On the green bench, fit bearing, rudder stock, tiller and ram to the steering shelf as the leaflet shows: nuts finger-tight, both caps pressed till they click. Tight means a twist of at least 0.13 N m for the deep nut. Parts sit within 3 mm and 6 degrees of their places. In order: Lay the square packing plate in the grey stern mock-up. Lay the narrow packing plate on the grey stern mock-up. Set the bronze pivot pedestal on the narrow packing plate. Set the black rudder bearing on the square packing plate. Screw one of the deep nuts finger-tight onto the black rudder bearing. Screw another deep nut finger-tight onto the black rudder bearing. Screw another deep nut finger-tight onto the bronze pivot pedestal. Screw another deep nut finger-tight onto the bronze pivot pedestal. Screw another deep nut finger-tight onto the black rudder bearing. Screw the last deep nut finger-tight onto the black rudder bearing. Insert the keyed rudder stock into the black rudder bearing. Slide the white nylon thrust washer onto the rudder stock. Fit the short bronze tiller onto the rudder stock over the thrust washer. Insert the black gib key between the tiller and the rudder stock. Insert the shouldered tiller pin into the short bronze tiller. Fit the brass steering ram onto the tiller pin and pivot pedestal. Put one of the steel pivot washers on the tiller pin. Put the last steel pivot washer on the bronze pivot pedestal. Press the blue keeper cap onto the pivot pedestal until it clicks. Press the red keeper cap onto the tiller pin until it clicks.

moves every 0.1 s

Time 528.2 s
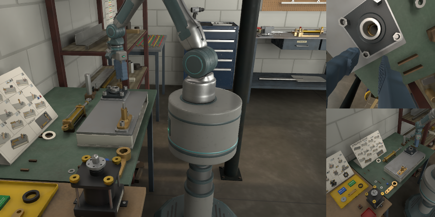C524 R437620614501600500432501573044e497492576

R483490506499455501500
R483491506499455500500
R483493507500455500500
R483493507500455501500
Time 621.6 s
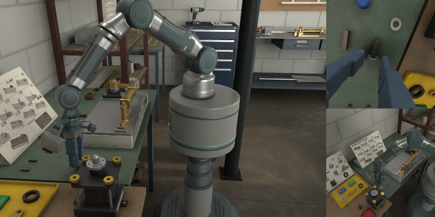C524 R419652454499599485491485402033e476524509

R501510501
R501510501
R501506501
R501501502
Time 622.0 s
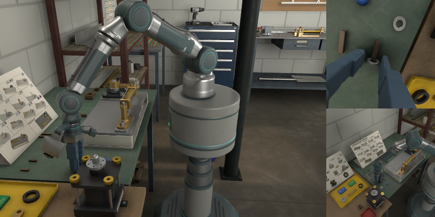C524 R419656454499599485491485402033e475527508

hold
R501498502
hold
R501499501500500501467
hold
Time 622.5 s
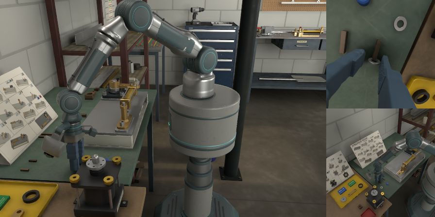C524 R419656454499599485491485402033e475526508

R502498501500500500500
R501498501
hold
hold
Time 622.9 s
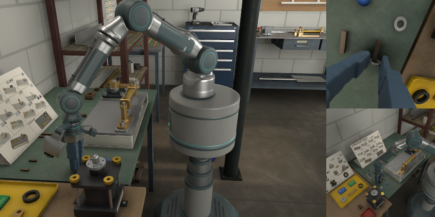C524 R419656454499599485491485402023e475526508

R502497502
R503496503
R503494502
R503493501
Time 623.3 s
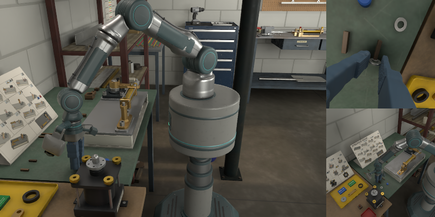C524 R419655455498599485491484402023e475525508

R506494501
R510497500
R512500500
R512502500
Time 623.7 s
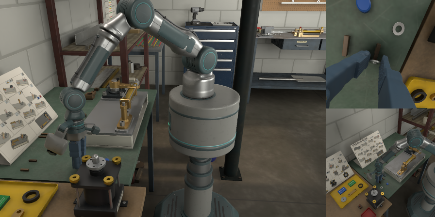C524 R422654455498599485492484402023e476524508

R511503500
R510504500
R507505500
R505506501
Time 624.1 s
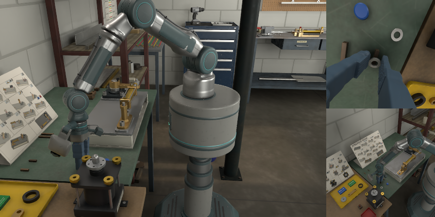C524 R424655454498599485491485402023e477523507

hold
hold
hold
R502492501
